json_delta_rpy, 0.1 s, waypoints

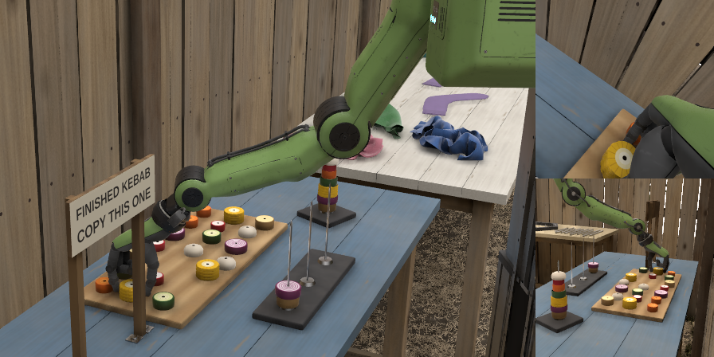R 598 -202 36, 4 13 -99, 95 -30 0, 27, tips 15 17 125, 15 75 126, 6 44 74, -10 40 66. Base. Camera 485 1280 802, -8 -93 -35, -100 8 3

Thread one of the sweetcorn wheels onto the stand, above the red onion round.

{"arm": {"position": {"x": -0.1, "y": -0.2, "z": 0.1}, "rotation": {"roll": -0.1, "pitch": 0.0, "yaw": -0.1}, "grip": 0.12, "thumb": {"thumb_x": -0.5, "thumb_y": 1.6, "thumb_z": -0.1}, "index": {"index_x": 0.0, "index_y": -3.6, "index_z": -0.1}, "middle": {"middle_x": 0.0, "middle_y": 0.0, "middle_z": 0.1}, "ring": {"ring_x": 0.0, "ring_y": 0.1, "ring_z": 0.1}}, "base": {"forward": -0.1, "left": 0.0, "turn_left": 0.0}}
